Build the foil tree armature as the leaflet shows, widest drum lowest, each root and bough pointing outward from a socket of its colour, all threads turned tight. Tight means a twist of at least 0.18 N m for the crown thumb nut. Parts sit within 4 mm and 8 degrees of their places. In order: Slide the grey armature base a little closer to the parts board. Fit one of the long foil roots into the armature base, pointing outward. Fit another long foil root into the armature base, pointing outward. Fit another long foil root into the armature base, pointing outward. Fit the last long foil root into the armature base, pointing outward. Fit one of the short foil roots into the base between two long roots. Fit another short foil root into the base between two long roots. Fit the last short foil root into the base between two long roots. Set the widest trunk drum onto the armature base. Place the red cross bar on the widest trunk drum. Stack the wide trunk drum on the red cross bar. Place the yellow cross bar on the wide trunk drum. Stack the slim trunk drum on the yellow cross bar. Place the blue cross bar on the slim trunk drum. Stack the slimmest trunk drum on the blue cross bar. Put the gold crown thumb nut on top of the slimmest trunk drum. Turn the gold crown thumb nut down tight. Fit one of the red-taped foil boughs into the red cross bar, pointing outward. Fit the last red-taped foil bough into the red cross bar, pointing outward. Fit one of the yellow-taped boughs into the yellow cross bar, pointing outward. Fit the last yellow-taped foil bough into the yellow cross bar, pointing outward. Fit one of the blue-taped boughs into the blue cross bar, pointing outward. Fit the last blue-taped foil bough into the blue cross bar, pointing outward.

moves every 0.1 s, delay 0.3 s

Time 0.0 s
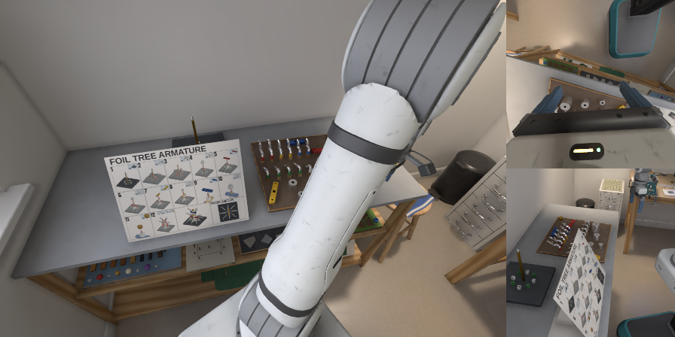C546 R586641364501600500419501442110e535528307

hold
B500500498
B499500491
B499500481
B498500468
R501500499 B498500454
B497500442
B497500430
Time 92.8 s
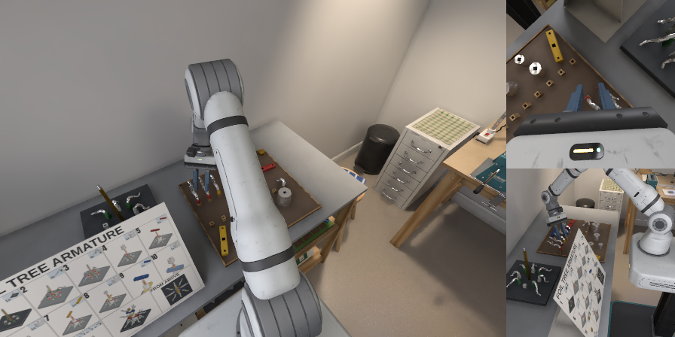C546 R457677390495586449400499507028e483563357

R559504515499483499500
R559504516499483499500
R559504517499483499500
R559503517500482499500
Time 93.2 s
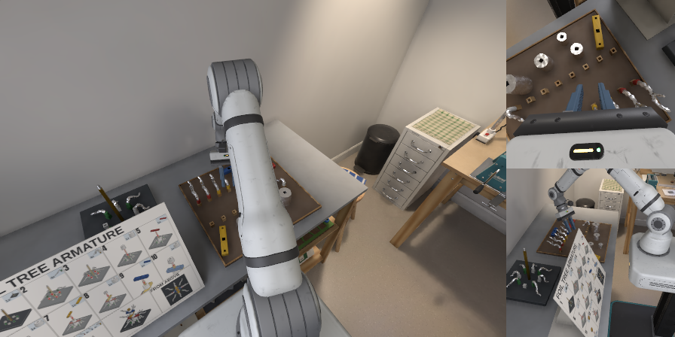C546 R481678396508585448401500484028e492564361

R559504516499482499500
R558505517499481499500
R556505517498481499500
R547506514498481499500
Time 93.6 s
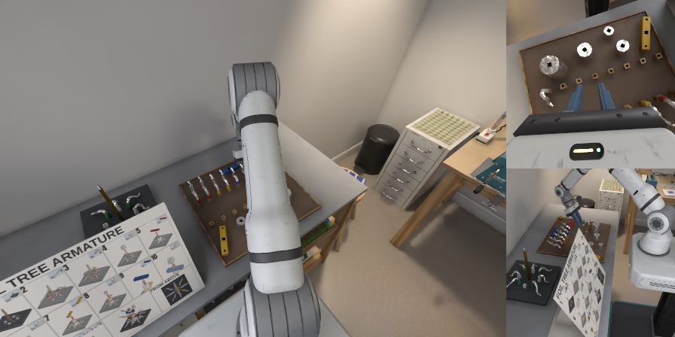C546 R505679403521584450408500461028e501566364

R536507511498482499500
R520510506499487499500
R509511503500492500500
R502508500
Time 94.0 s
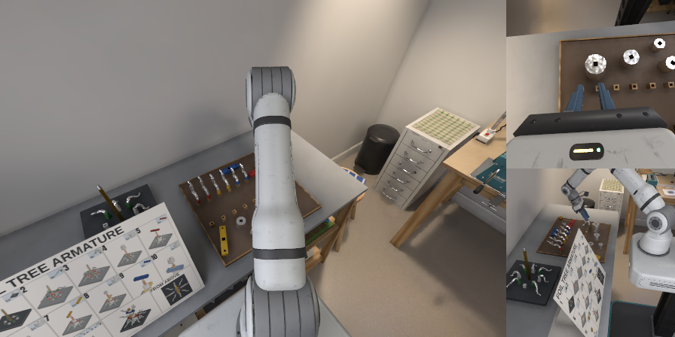C546 R525681409532583454419499442028e509570367

R500503500
hold
hold
hold
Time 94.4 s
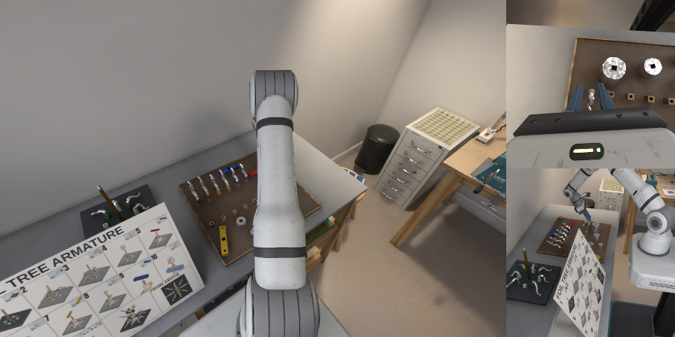C546 R532685411539582459429498429028e510572368

R500504500
R500509499
R500514499
R500515500
R500513500
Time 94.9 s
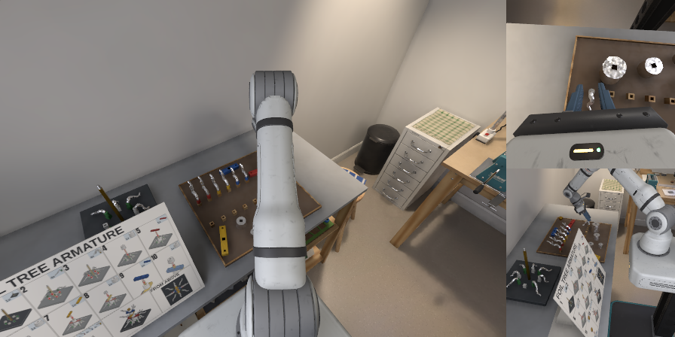C546 R532686411540582459429499429028e510572368

R500511500
R500506500
R500503500
hold
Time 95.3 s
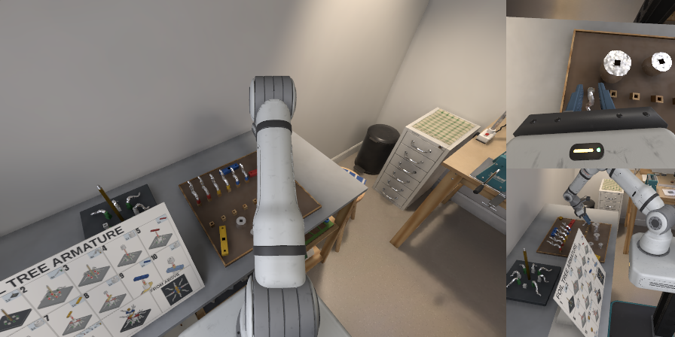C546 R532691411540582459429499429028e510576370

R500500499500500499483
hold
hold
R500500500
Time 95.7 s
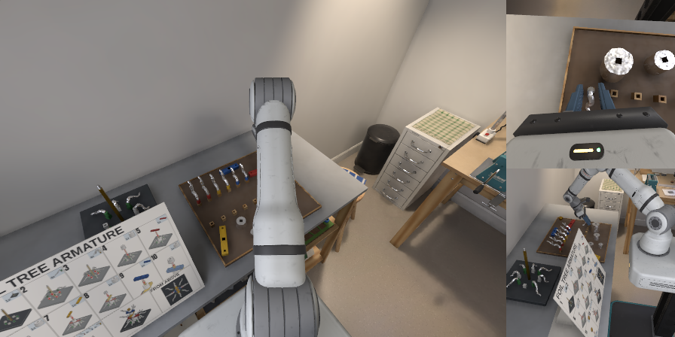C546 R532693411540582459429499429028e510577371

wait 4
R500497500
R500494500
R500490500
R500488500
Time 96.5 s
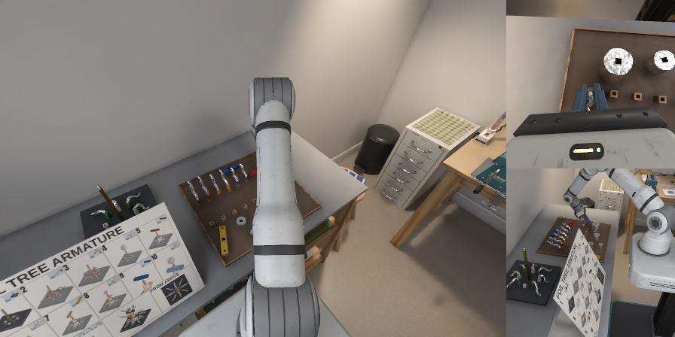C546 R532693411540582459429499429013e510577371

R500484501
R498482500499499501500
R491481499499495501500
R482482497498490502500
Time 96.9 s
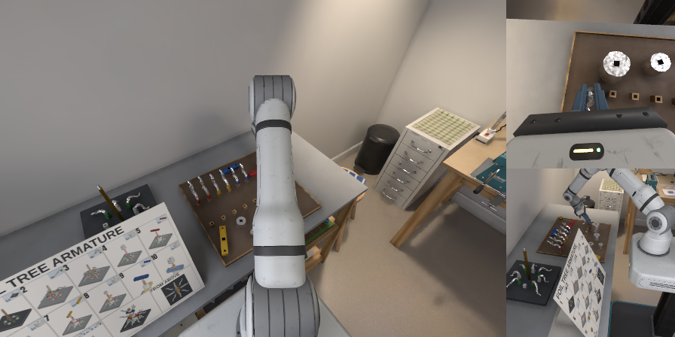C546 R532690411540582459429499429013e510575370

R466483495498487502500
R453483493497486503500
R445483492497486503500
R444484491497487503500
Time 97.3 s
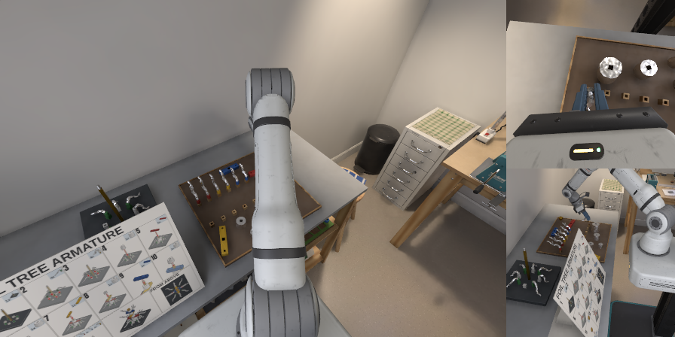C546 R528682410542582461434497425013e507569367

R444486491498488502500
R443487490498489502500
R443487491498489502500
R443488491499489503500
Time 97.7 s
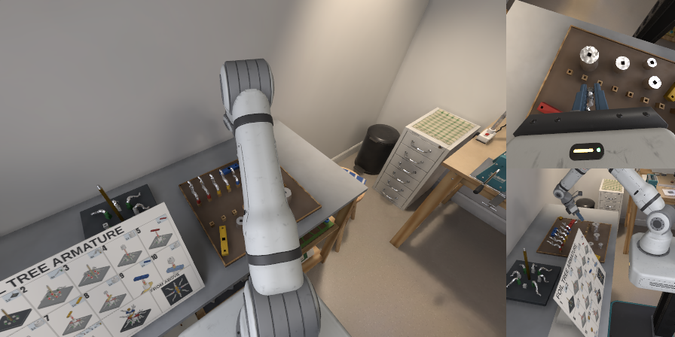C546 R508676407546582466450492414013e495563361

R443489491499489503500
R443489491499489503500
R443489492499490503500
R442490492499490503500
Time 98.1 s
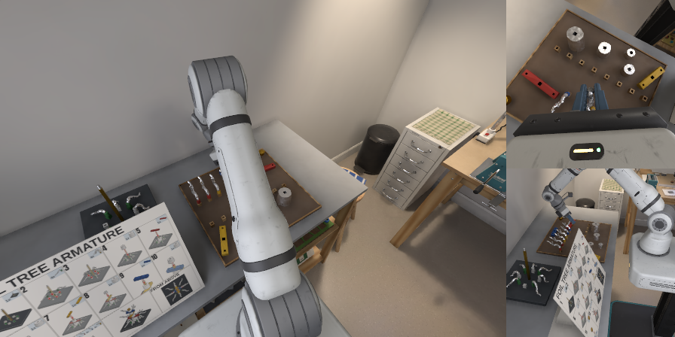C546 R485671403549583472465489407013e482561355

R442491492499489502500
R442491491499489502500
R442491491499489503500
R442491491499489503500
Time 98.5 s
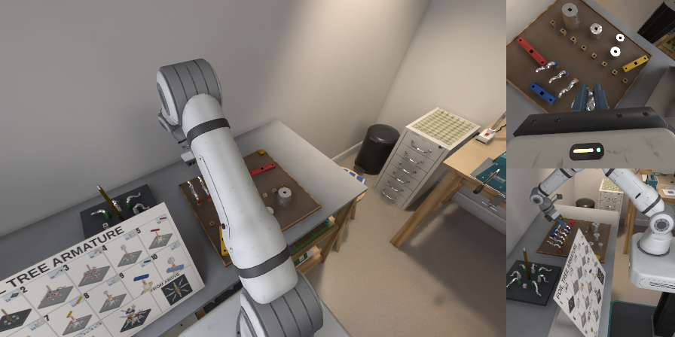C546 R462666400549584478479487403013e471560349

R442492491500489503500
R442492490500489503500
R442493490500488503500
R442494490500488503500
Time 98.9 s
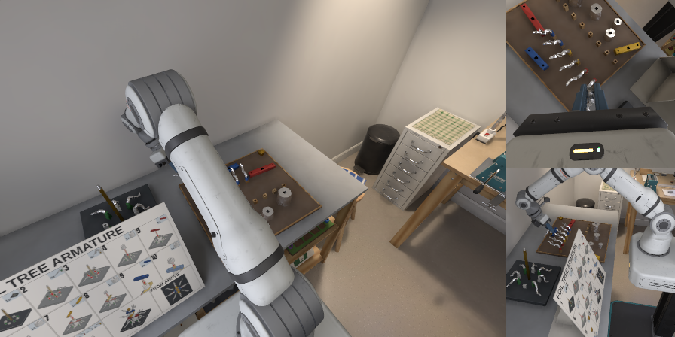C546 R438662396550586485495485401013e460564344

R441496489501488503500
R441498488501488503500
R442501486502487503500
R444506484503486503500
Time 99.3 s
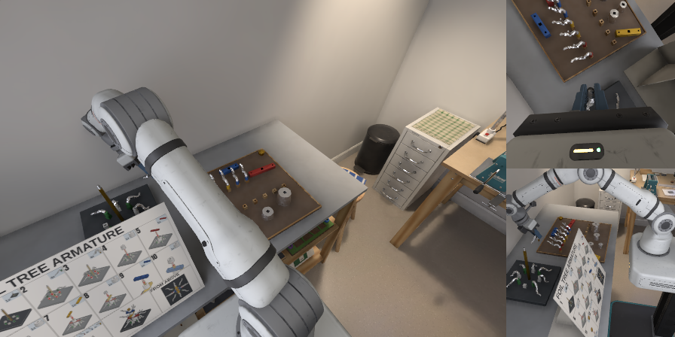C546 R414660392548587493512485402013e449570339

R447512480504485502500
R451518475504485502500
R458526470505485501500
R466531466505485500500
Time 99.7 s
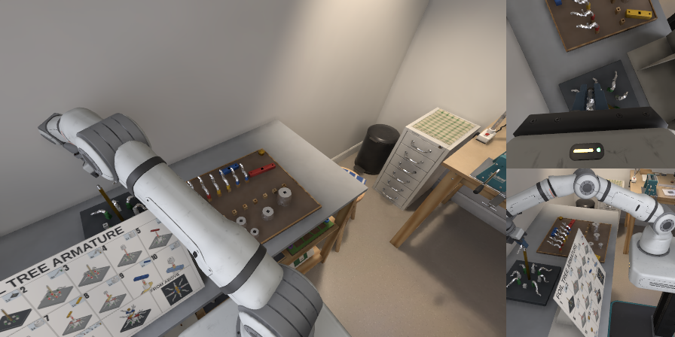C546 R394659387546589502528488405013e437580333

R476534462505484499500
R483533461505484498500
R492528465505484498500
R497521472505486499500
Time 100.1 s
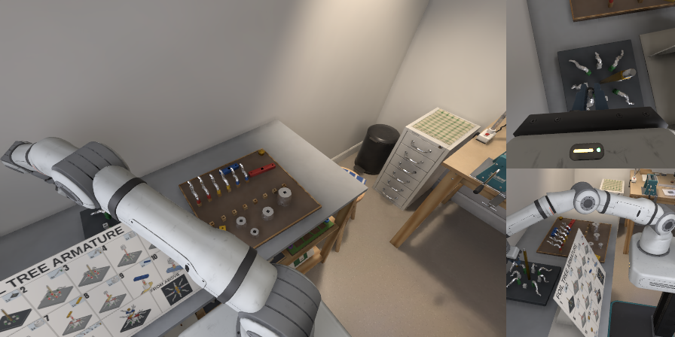C546 R374669374542589518549495413013e428588323

R502513486504490499500
R504508497502494500500
R503505502501497500500
hold
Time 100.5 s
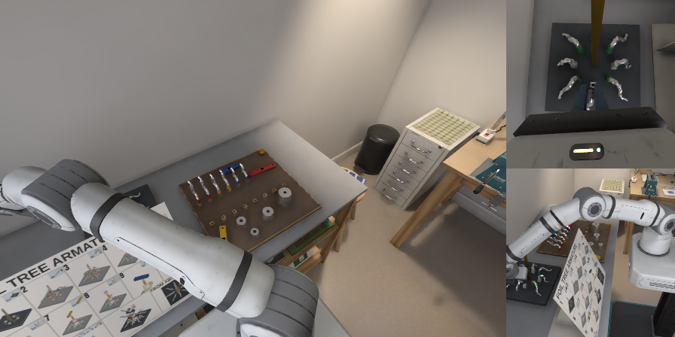C546 R369680362540586532565498424013e424587313

hold
hold
hold
R504501503
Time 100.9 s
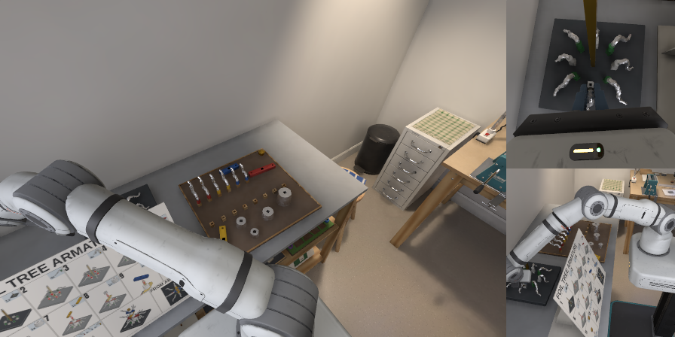C546 R370683360537585538571500430013e423586311

R506501506
R507502508
R505502506
R504502504
R502502502
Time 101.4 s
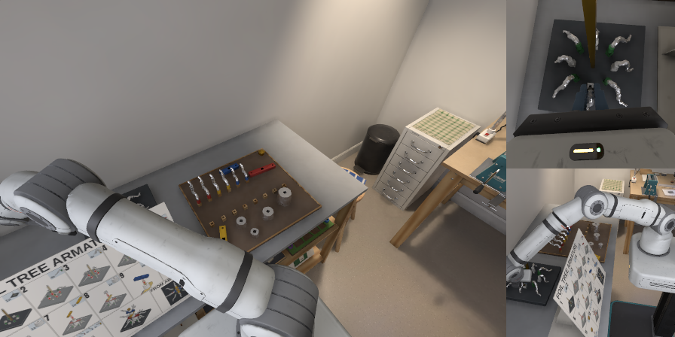C546 R371684361537585538571500430013e424585312

R501503501
R500504500
R500504500
R500504500
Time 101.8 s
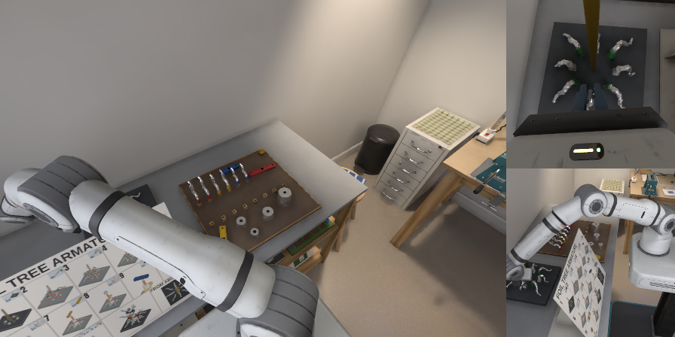C546 R373685363537585538571500430013e424585313

R501504500
R501504500
hold
R500501500
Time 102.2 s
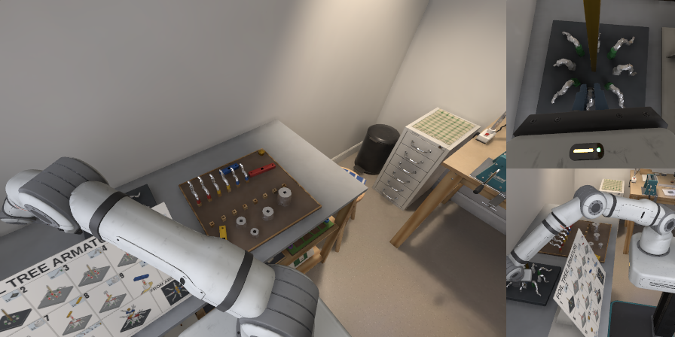C546 R373686363537585538571500430013e424586313

hold
hold
R500502500
R500504500
R500505500
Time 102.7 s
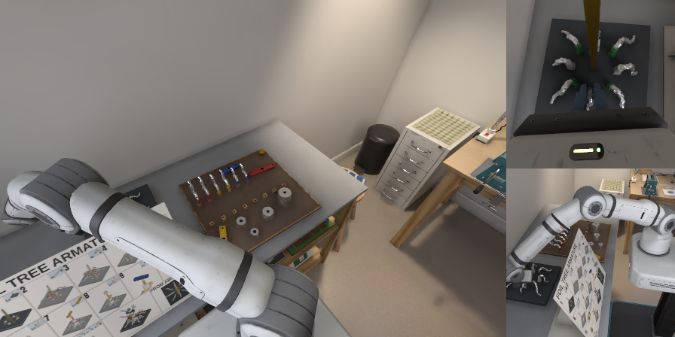C546 R373688363537585538571500430013e424587313

R500503500500500500512
hold
hold
hold
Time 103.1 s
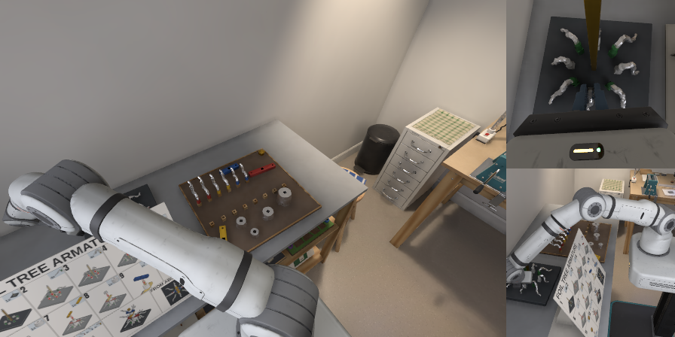C546 R373689363537585538571500430013e424588314

hold
hold
R500499499
R498492497
R496485496500501500500
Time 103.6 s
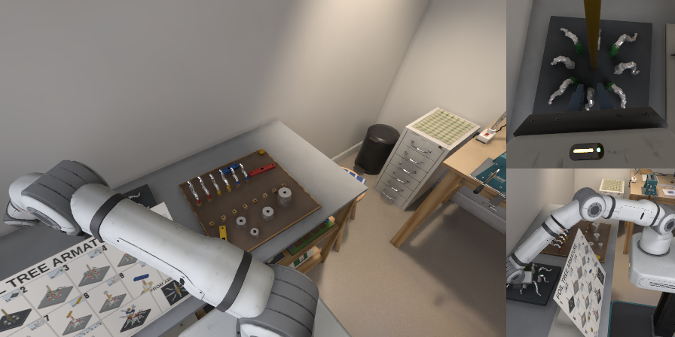C546 R373689363537585538571500430025e423588314

R494479497499503500500
R495479502498506500500
R495475514496509501500
R497471527495512501500
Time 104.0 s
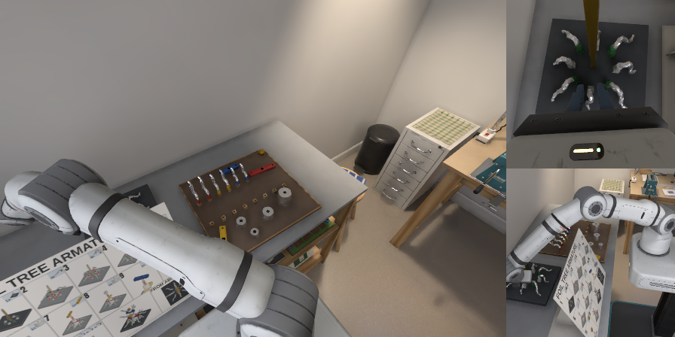C546 R372686362537585538571500429025e424587313

R504467538494514501500
R513468542494514501500
R525470541494514500500
R534474537495514499500
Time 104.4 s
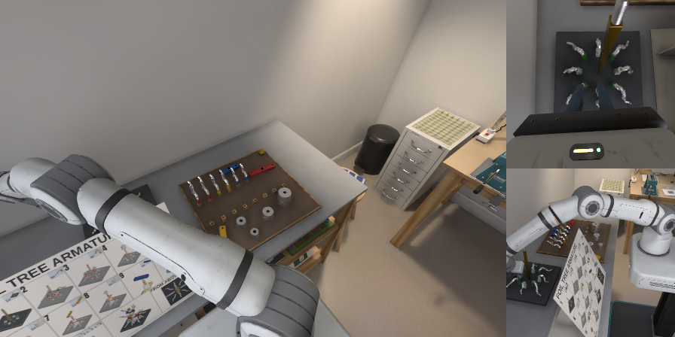C546 R370675369541587527560497420025e425588317

R543480532495514498500
R550485526496513497500
R556492519497512495500
R558496512498511495540
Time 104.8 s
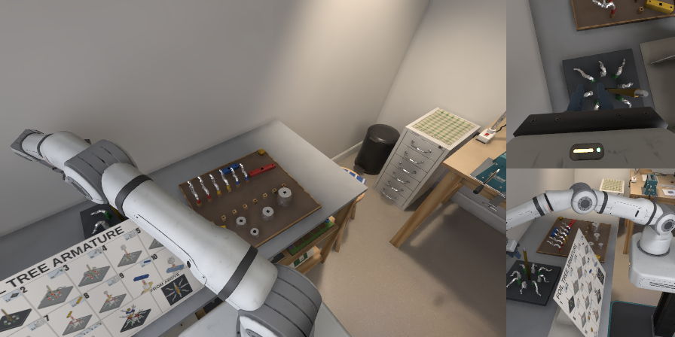C546 R381664385545589512543490410025e430590329

R559501508499511495540
R559502506500510495540
R559504504500510495535
R559505503500509496500
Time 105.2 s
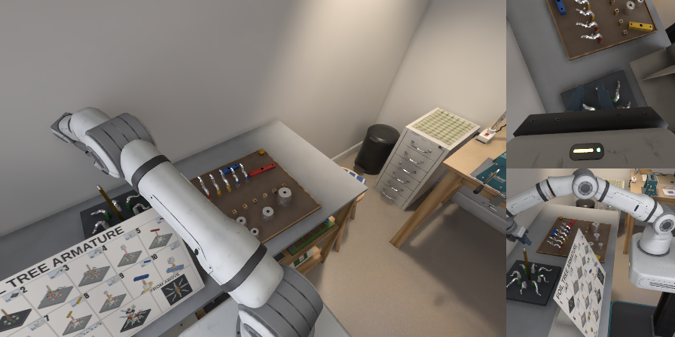C546 R403661392551586500527484405026e440580337

R560506503501509496500
R559506502501509496500
R559507501501509495500
R559507501501508495500
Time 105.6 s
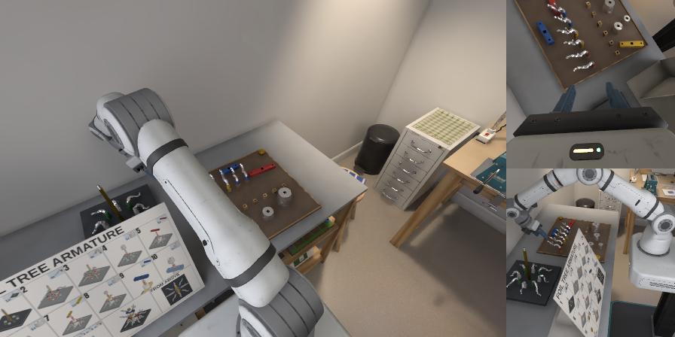C546 R427663394555583493513483402062e450570340

R559507500501508496500
R559507500501508496500
R559507500501508496500
R559508500502508496500
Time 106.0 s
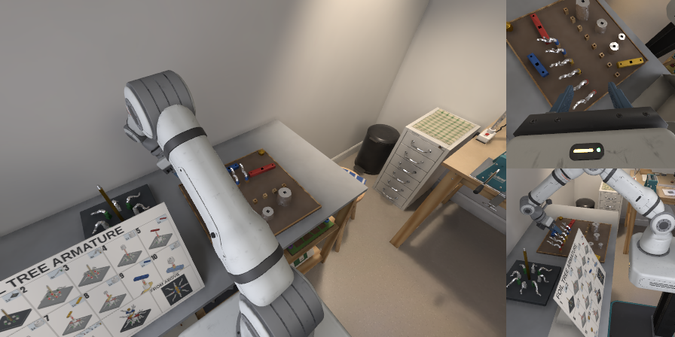C546 R451666395559580487500484401066e460563344

R558508499502509496500
R559508499502509496500
R559508499502508496500
R559508499502508496500
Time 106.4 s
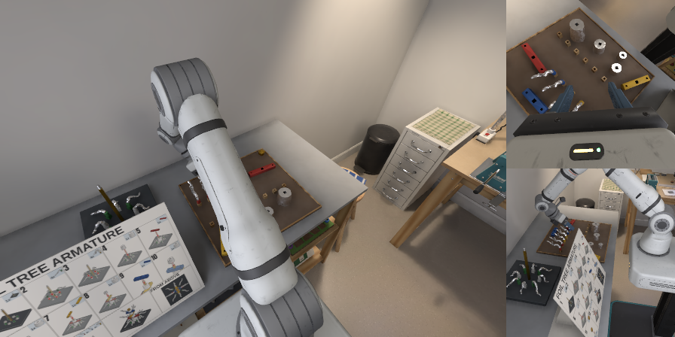C546 R475669395561577482488487402066e471559348

R558507499502508496500
R558508499502508497500
R558509499503509496500
R557509498503509496500
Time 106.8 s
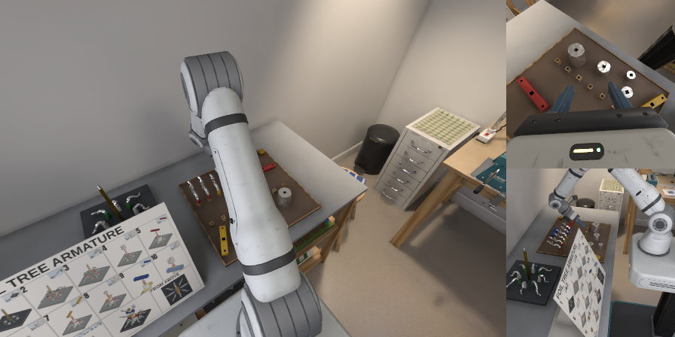C546 R499673395563574476476490404066e482558353

R551510498503510496500
R542511499503509496500
R526512500503507496500
R512512500502504497500
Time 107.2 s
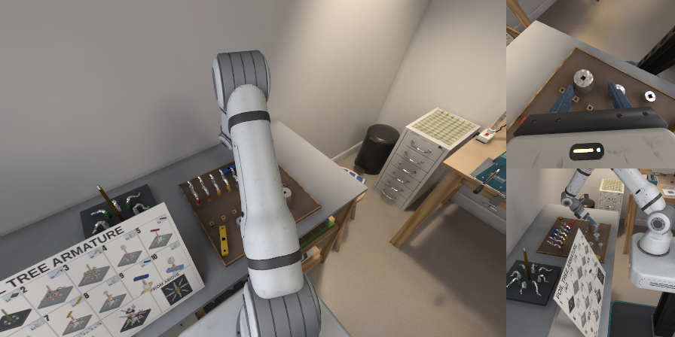C546 R522676395563572471463495407066e494559357

R503508500501502499500
hold
R500500500
hold
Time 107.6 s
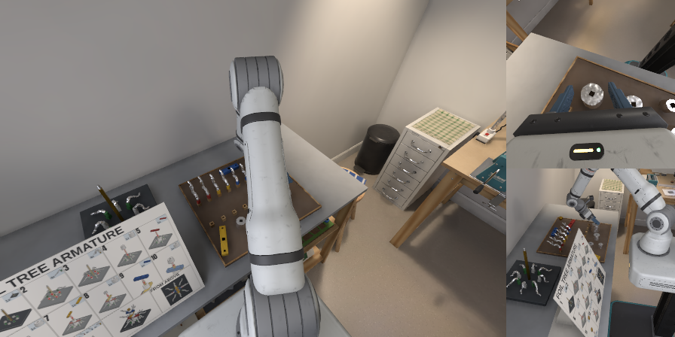C546 R531681395563571468455499411066e501562361

hold
hold
R499505499500501500500
R498510499
R498514499
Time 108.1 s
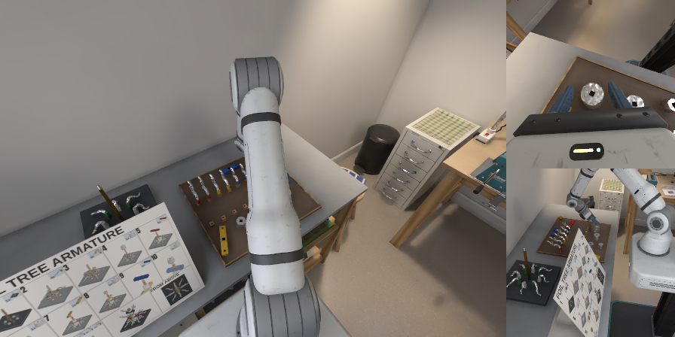C546 R531682395563571468455500411066e501563362

R499515500
R499514500
R500511500
R500507500
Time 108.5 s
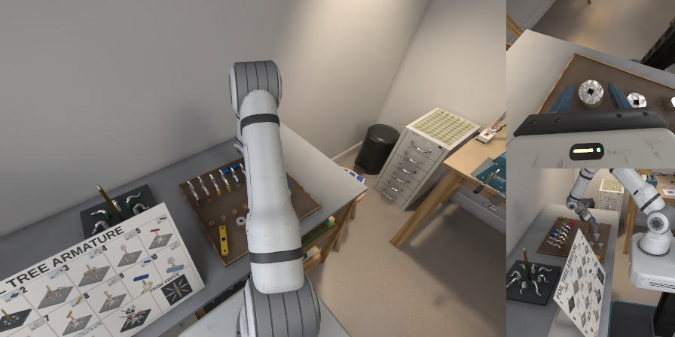C546 R531685394563571467454500411066e501565363

hold
R500501500
hold
R500500500500500500496
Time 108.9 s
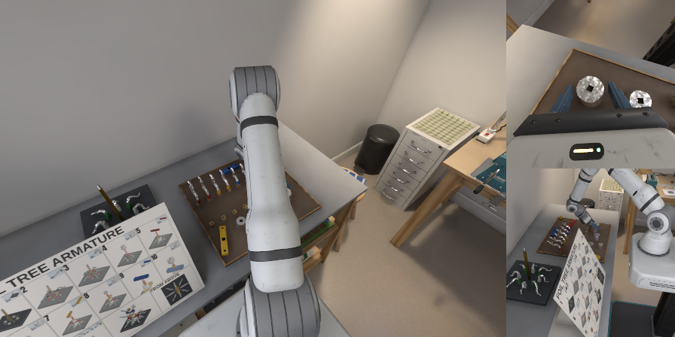C546 R531690394563571467454500411066e500569365

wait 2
R500500499500500500496
hold
R500500500500500500496
hold
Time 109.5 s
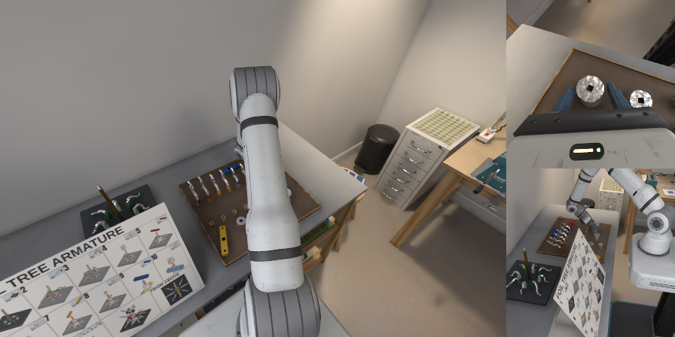C546 R531690394563571467454500411062e500569366

R500500500500500500496
hold
R500499500500500500496
hold
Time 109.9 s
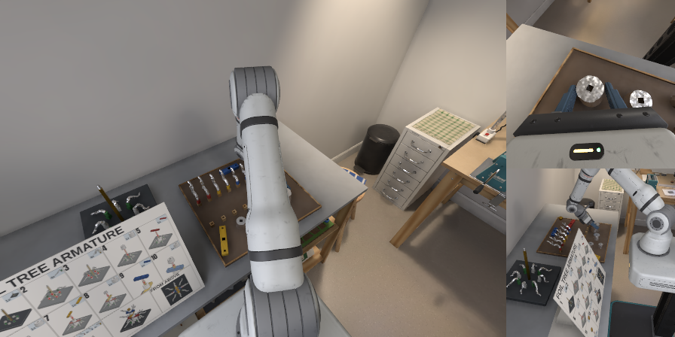C546 R531690394563571467454500411054e500569366

R500500500500500500496
R500500500500500500506
hold
R500499500500500500506
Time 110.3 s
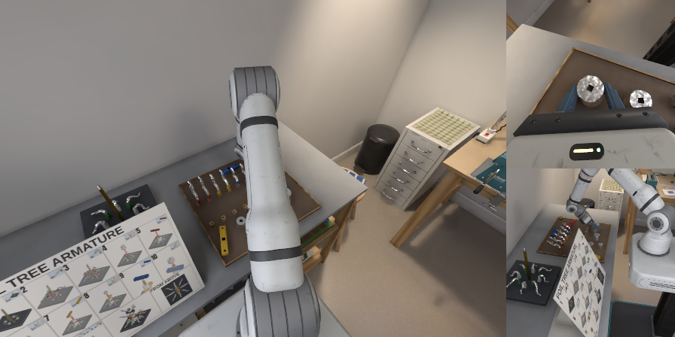C546 R531690394563571467454500411049e500569366

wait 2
R500492500500501500500
R498484499500503500500
R491478499501508500500
R481478498501512500500
R466476498500516500500
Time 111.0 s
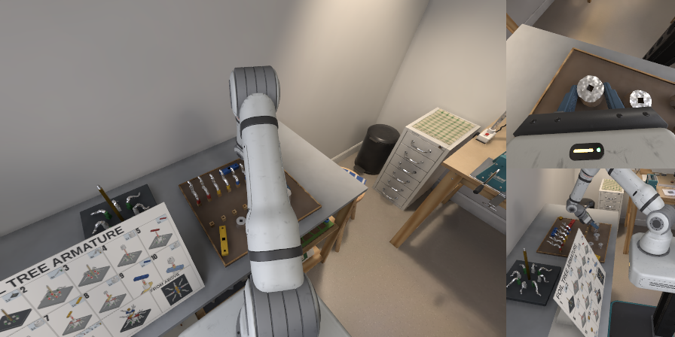C546 R531689394563571467454500411048e500568365

R454475497500518500500
R446475497500519500500
R443478497500518500500
R442479497500517500500
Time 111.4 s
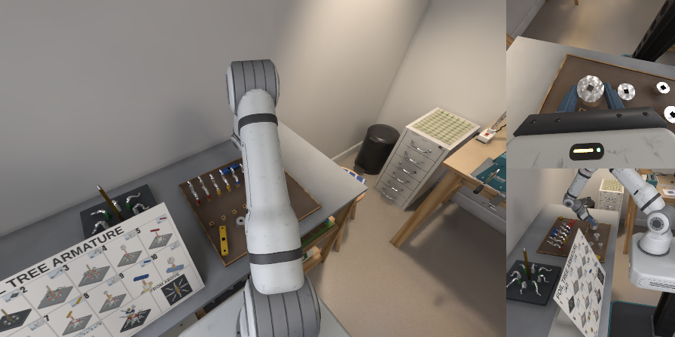C546 R526682394558571461444500417048e499564362

R442479497500517501500
R442479497500517501500
R442480498500517501500
R442481498500516500500
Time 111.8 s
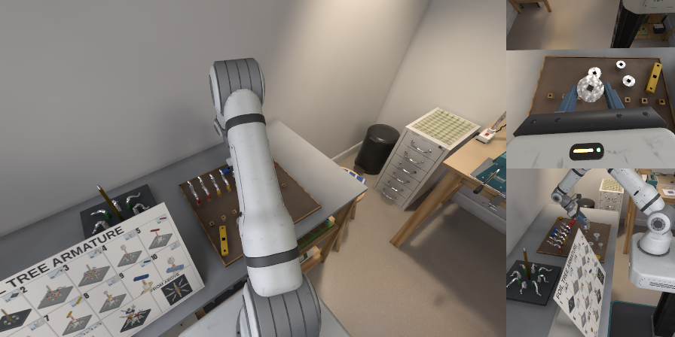C546 R501671392545571447423501436048e491563360

R442480497500516500500
R442480497500516501500
R442480497500516501500
R442481498500516500500
